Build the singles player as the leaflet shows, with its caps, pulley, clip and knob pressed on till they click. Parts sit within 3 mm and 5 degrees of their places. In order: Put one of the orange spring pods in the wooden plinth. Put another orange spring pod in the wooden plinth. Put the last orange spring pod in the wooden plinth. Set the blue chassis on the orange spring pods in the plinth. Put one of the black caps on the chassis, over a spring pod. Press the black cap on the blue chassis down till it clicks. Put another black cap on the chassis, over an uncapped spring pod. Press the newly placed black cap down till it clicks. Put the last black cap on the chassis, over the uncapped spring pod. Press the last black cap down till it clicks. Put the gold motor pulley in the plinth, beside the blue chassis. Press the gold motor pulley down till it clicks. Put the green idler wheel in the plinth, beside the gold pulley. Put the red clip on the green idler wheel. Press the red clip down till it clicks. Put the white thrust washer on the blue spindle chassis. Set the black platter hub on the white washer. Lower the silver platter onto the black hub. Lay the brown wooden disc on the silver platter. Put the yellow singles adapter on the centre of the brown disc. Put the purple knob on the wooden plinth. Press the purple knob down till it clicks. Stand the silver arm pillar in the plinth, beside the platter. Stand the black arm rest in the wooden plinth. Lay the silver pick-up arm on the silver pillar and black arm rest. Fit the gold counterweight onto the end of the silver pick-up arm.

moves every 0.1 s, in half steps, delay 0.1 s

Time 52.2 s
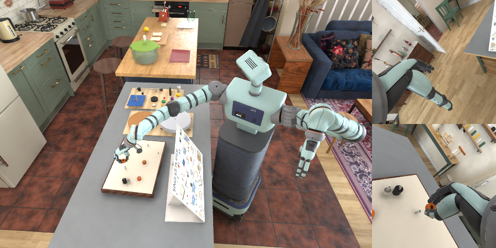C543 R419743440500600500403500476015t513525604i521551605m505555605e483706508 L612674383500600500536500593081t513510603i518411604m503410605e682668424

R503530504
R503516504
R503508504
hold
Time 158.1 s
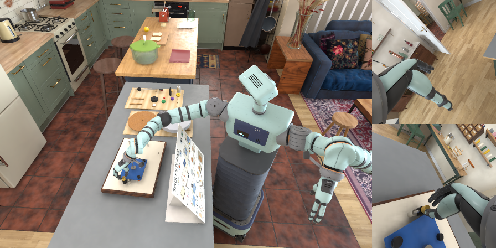C543 R422747418499600501408499460014t512526605i520553606m505553606e471716497 L608674342500600500536500593081t513510603i518411604m503410605e678668383

Rt500506500i500494500m500494500
R502500501t500505500
Rt500505500i499495500m500495500
R503500504m500498500
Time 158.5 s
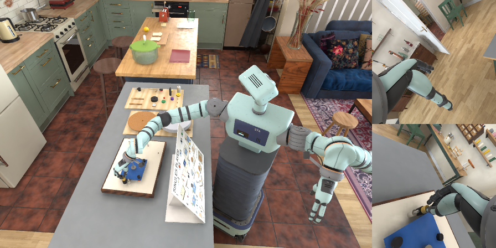C543 R422747418499600501408499460001t513533605i521547606m505547606e471716497 L608674342500600500536500593081t513510603i518411604m503410605e678668383

R503500504t501506498i499497499m500497498
R501502503t501510496i499495498m500495497
R502504501t501511496i499495498m500494498
R502508501t500503499i500498500m500498500
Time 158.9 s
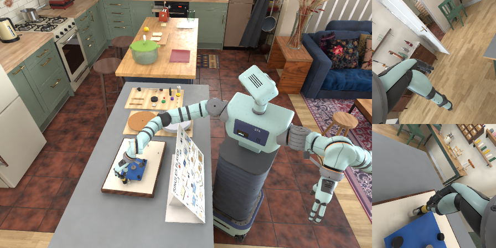C543 R422748419499600501408499460000t513538604i520544605m505543604e471716497 L608674342500600500536500593081t513510603i518411604m503410605e678668383

R502512501t500503499i499498499
R502518501t501507497i499496498m500497498
R499522502t501509497i499495498m500496498
R499522502
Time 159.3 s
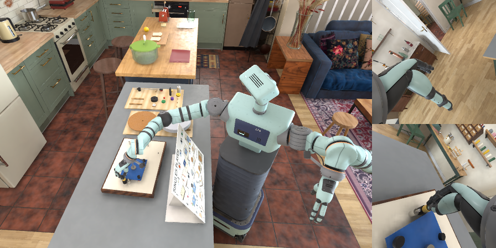C543 R423749418498600500408499460000t513539603i520545605m505543605e471717497 L609674342499600500536500593081t513510603i518411604m503410605e678668383

Rt501508497i498494498
hold
hold
R497512501
R497498501
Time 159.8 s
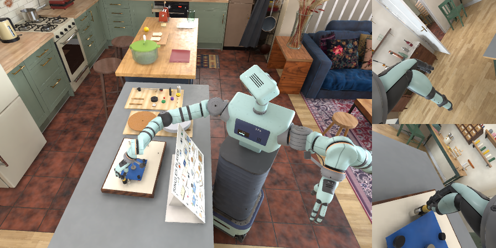C543 R423749419498600500408499460000t513539603i520545606m506543604e471717496 L609675342499600500536500593081t513510603i518411604m503410605e678668382

R499476502501502498500
R499450502500506500500m499496498
R501436503499510502500t500500499i500501500m500503500
R504438502500510500500t500485501i502514501m501514501
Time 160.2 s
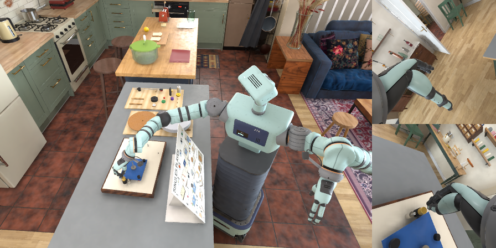C543 R422743418499600501407500463000t513539603i520544605m505543605e471715496 L607675341500600500536500593081t513510603i518411604m503410605e678668383

R501452498500508500500t500475501i502521501m501521501
R498472495500506500500t500477501i500518499m500519500
R497488496i498511499m499511500
hold
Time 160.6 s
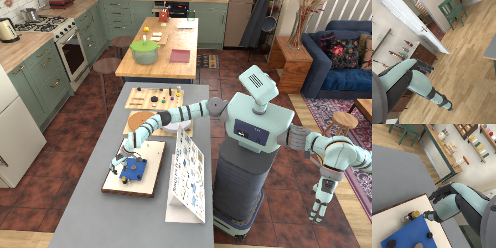C543 R422734417499600501405500468035t513516605i521563606m506564605e471710492 L608674342500600500536500593081t513510603i518411604m503410605e678668383

hold
hold
hold
B496500492
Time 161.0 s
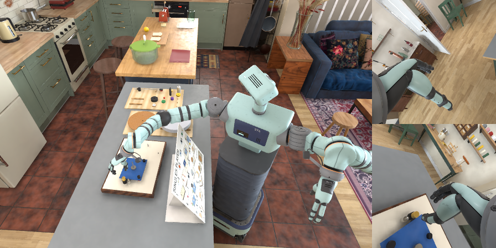C543 R421734417499600501405500468041t513513604i520566605m505566605e471710492 L608674342500600500536500593081t513510603i518411604m503410605e678668383

B489500477
B481501461
B475502448
B471502439
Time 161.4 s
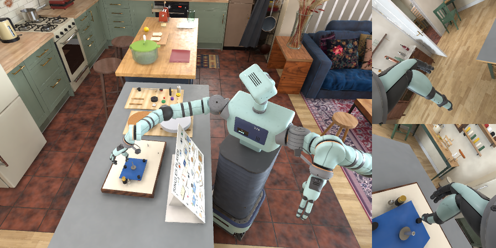C543 R419735438499600501403500477041t513513604i520566605m505566605e474710505 L598675346500600501544500590081t513510603i518411604m503410605e674668382

B469502434
B469502434
B471502438
B475501446
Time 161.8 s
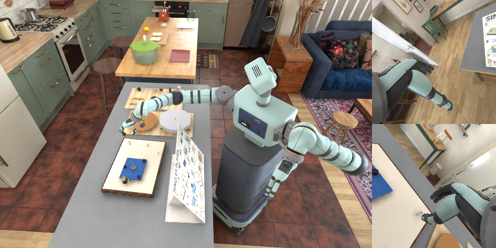C543 R421734487499600501400500496041t513513604i520566605m505566605e488710540 L578674362500600500561500579081t513510603i518411604m503410605e659668381

B480501459
B487501474
B495500488
B495498489
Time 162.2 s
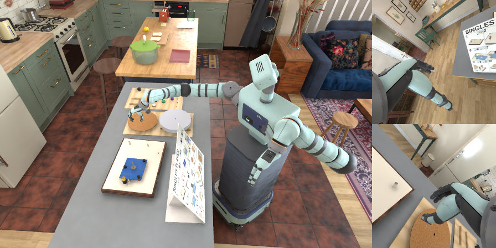C543 R427734514499600501400499507041t513513604i520566605m505566605e500710562 L569674372500600500569500572081t513510603i518411604m503410605e650668382

B489496476
B483494460
B477492448
R509492514 B472490439
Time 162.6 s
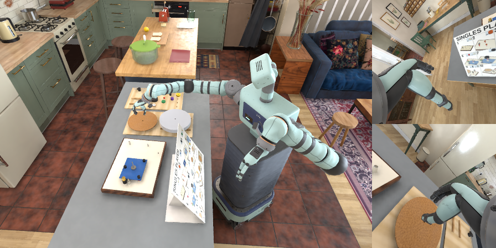C543 R430735535500600502401500516041t513513604i520566605m505566605e508710575 L559675381500600501576499565081t513510603i518411604m503410605e643668384

B470489434
B470490434
B473491438
B477492447
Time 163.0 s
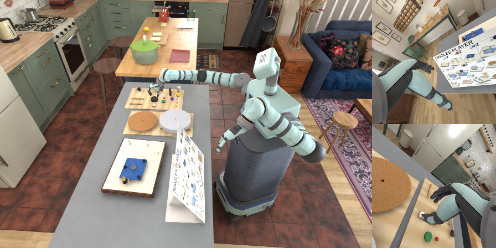C543 R449734585500600501407500536041t513513604i520566605m505566605e531710607 L545674409500600500587500549081t513510603i518411604m503410605e627668394

B482494460
B489496476
hold
hold
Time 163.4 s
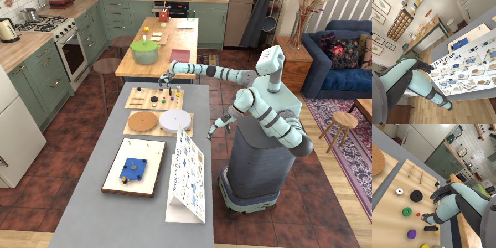C543 R462734609500600501411499545041t513513604i520566605m505566605e549710624 L539674423500600500592500540081t513510603i518411604m503410605e617668401

R490506493500502500500 B500500500
R486518492500506500500
R488538496500512500500
R492560498499514502500
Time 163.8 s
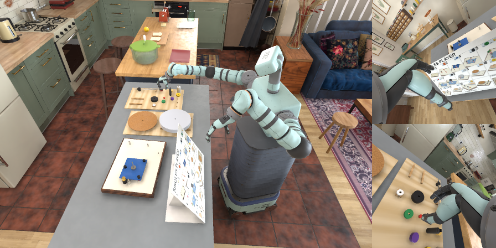C543 R459738607500600501412500548041t513513604i520566605m505566605e548711623 L538675422500600500592500540081t513510603i518411604m503410605e617668401

R495572497499514502500
R496572498500514500500
R498560499500514500500
R503546499500510500500
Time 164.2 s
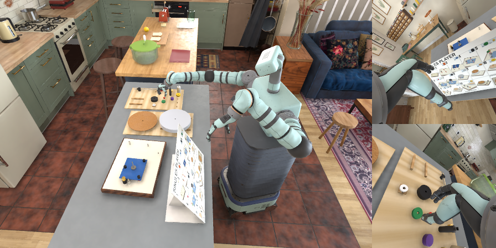C543 R457754607501600500418500558041t513513604i520566605m505566605e547717619 L538675422500600500592500540081t513510603i518411604m503410605e617668401

R504532500500506500500
R504518500
R503508499
hold
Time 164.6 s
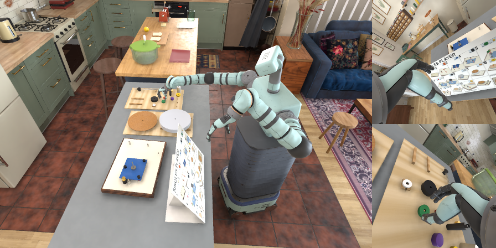C543 R458761607501600500421501561041t513513604i520566605m505566605e547721617 L539674422500600500592500540081t513510603i518411604m503410605e617668401

hold
hold
hold
R507510504501500503500
R508522506
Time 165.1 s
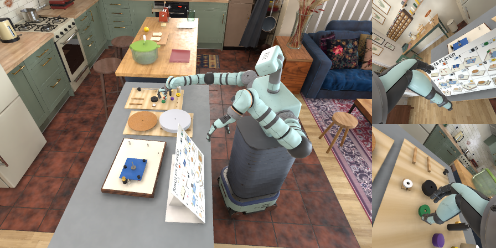C543 R457761606500600500421500561041t513513604i520566605m505566605e547721617 L538675422500600500592500540081t513510603i518411604m503410605e617668401

R504524505
R504518502t500503500i500497500m500497500
R503510499t500506500i500495500m500495500
R503502499m500495500
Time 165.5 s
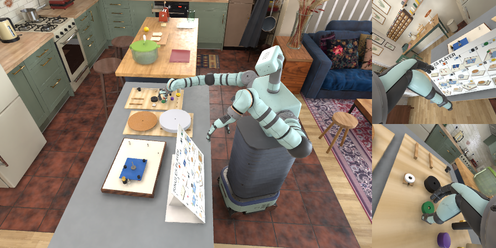C543 R458767607500600500421499561038t513514604i520565605m505564605e548724618 L538674422500600500592500540081t513510603i518411604m503410605e617668401

Rt500505500i500495500m500495500
Rt500504500i500495500m500495500
Rt500504500i500495500m500495500
Rt499499500i500495500m500499500
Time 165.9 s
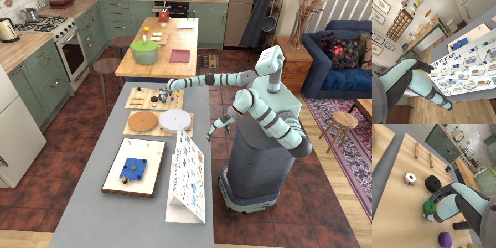C543 R458767607500600501421499561028t513519605i520559605m505559606e548724618 L538674422500600500592500540081t513510603i518411604m503410605e617668401

Rt500502499i500499499m500498499
Rt500507498i500498499m500497498
Ri500499500m500497499
hold
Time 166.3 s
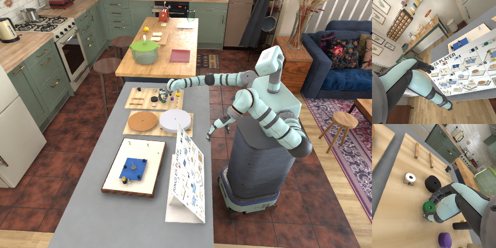C543 R458767607500600501421499561026t513519604i520557605m505558605e548724618 L538675422500600500592500540081t513510603i518411604m503410605e617668401

Rt500506499
Ri500497499
R502494501
R502490501
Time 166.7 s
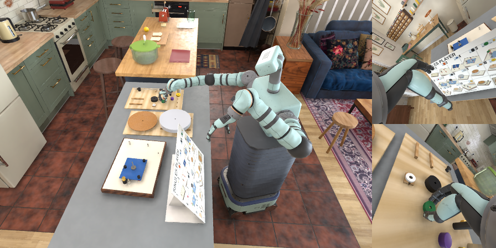C543 R458767607500600501421499561026t513519604i520557605m505558606e548724618 L538674422500600500592500540081t513510603i518411604m503410605e617668401

R504478500
R504466500500498500500
R503450499500490500500
R503432499500480500500
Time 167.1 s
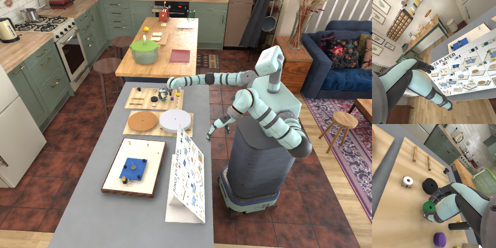C543 R458762607500600500420499559026t513519604i520557605m505558605e548722618 L538675422500600500592500540081t513510603i518411604m503410605e617668401

R502418496500470500500
R499410493500464500500e498458512
R496410486498464499500
R495412479498464499500
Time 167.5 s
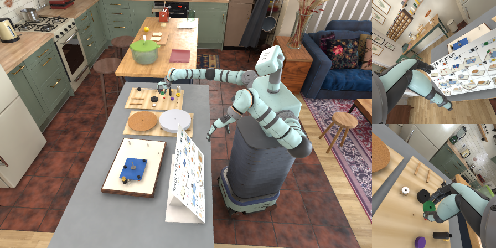C543 R457744606499600501408499539026t513519604i520557605m505558605e549715622 L538674422500600500592500540081t513510603i518411604m503410605e617668401

R491426470500468500500t501506500
R488444464500474500500
R490466467500480500500
R494484474499486502500
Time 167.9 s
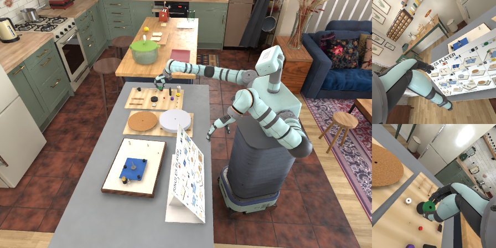C543 R455730599500600500401500517026t513519605i520557605m505558605e546708619 L538675422500600500592500540081t513510603i518411604m503410605e617668401

R498492487
hold
hold
hold
hold
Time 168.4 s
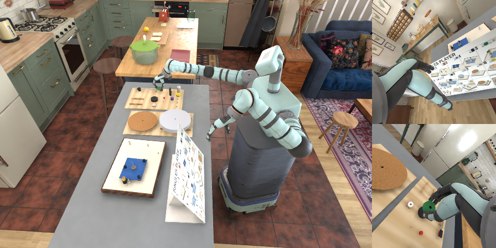C543 R454729597499600500401499513026t513519605i520557605m505558605e544708617 L538674422500600500592500540081t513510603i518411604m503410605e617668401

hold
hold
R504498502
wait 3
B501500504
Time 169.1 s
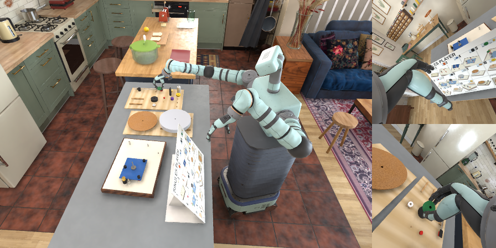C543 R454729597499600500401499513026t513519605i520557605m505558605e545708617 L538674422500600500592500540081t513510603i518411604m503410605e617668401

B506500515
B511501531
B516502546
B521503557
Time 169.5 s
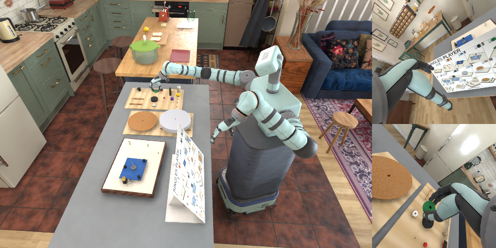C543 R447729584499600499400499506026t513519605i520557605m505558605e538708611 L543674415500600500589500546081t513510603i518411604m503410605e621668399

B523503564
B524503567
B523503565
B520503559
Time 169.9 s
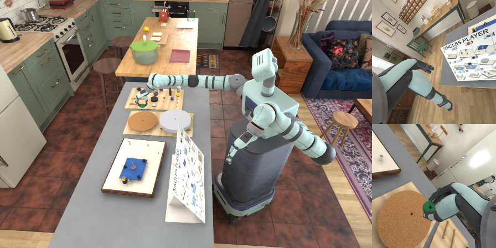C543 R430730539500600500401500487026t513519605i520557605m505558605e515708586 L557675393500600500578500562081t513510603i518411604m503410605e637668394

B517502548
B512501534
B506501518
B504500510
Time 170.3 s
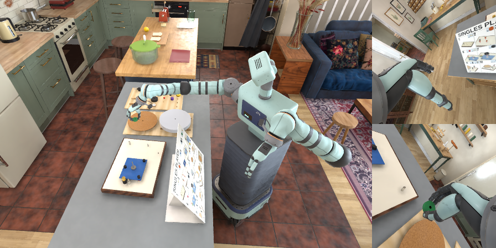C543 R424730511499600500403500474026t513519605i520557605m505558605e501708565 L569675381500600501570500571081t513510603i518411604m503410605e650668392

Rt502506498 B506498517
B511496531
B516495546
B520494557
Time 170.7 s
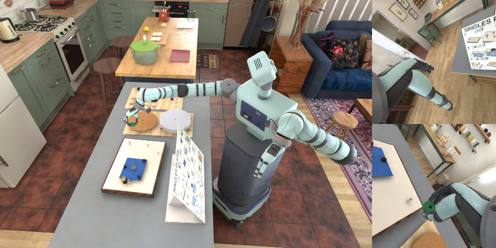C543 R423729498499600499405499468026t515519604i520557605m505558605e495708555 L576674378499600500565500576081t513510603i518411604m503410605e655668392

B522494564
Rt499506499 B523494567
B522494565
B520494559
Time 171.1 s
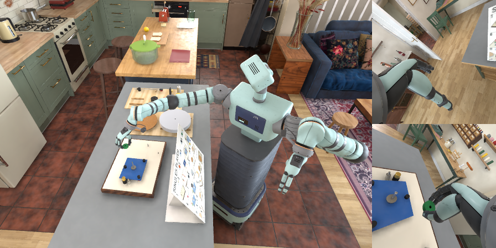C543 R421730456500600500413500451026t515519604i520558605m505558605e482708527 L593675366500600500550500587081t513510603i518411604m503410605e669668397

B516495548
B512497534
B506498517
hold
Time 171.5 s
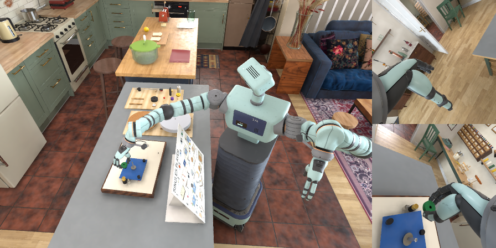C543 R426730422500600500421500438026t514519604i520558605m505558605e475708503 L610675361500600500536500593081t513510603i518411604m503410605e680668402

R503494506
hold
hold
hold
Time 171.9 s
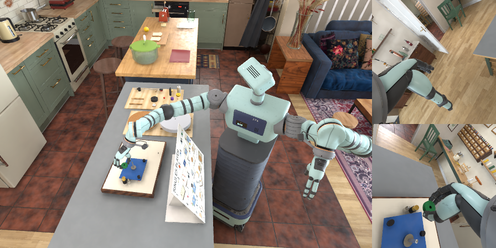C543 R426729423499600499422499438026t514519604i520558605m505558605e475708502 L610674362500600500536500593081t513510603i518411604m503410605e681668403

hold
hold
hold
R506498497500496500500
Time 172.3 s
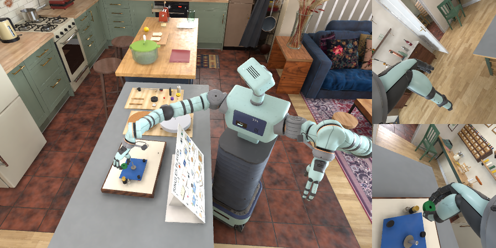C543 R426730422500600500422499438026t514519604i520558605m505558605e475708501 L610675361500600500536500593081t513510603i518411604m503410605e680668403

R510504485500490500500
R511520479500484500500
R510536481500480500500
R507544488500478500500
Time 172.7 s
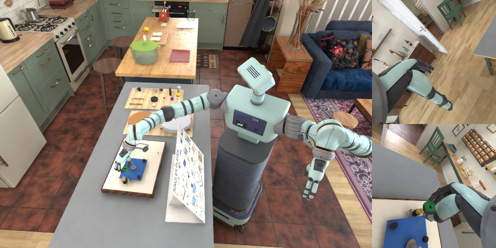C543 R428733419500600500428500431026t514519604i520558605m505558605e475709499 L610675361500600500536500593081t513510603i518411604m503410605e680668403

R506544494500478500500
R504538500500482500500
R502528501500486500500
R502522501500492500500
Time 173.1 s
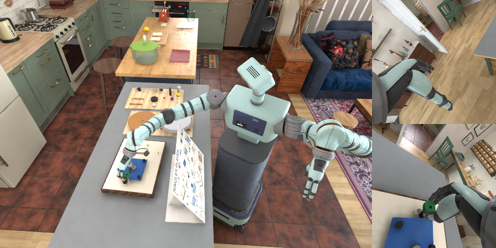C543 R428742417500600500438500422026t514519604i520558605m505558605e476714499 L610674361500600500536500593081t513510603i518411604m503410605e680668403

R504514502
R504506502
R501500503
R501498503
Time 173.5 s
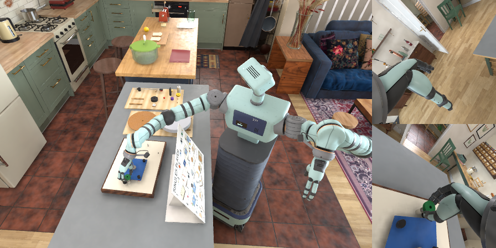C543 R429746417500600500441500420026t514519604i520558605m505558605e477715500 L610675361500600500536500593081t513510603i518411604m503410605e680668403

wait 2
R503500504
R505504503499500502500
R504504502498500504500
R502504501
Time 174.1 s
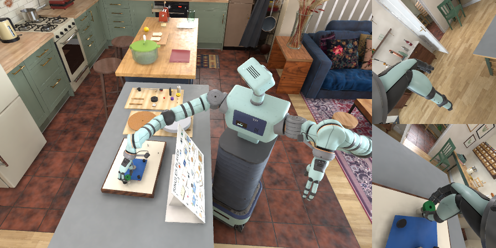C543 R429747417499600500441500420026t514519604i520558605m505558605e476716500 L610675361500600500536500593081t513510603i518411604m503410605e680668403

R504504502
R503506504
R501504503
R501502503t499505499i499497499
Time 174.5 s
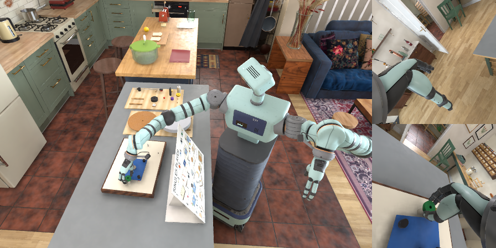C543 R429749417498600500440499420026t514519604i520558605m505558605e476717501 L610675361500600500536500593081t513510603i518411604m503410605e680668403

hold
hold
hold
R502502501
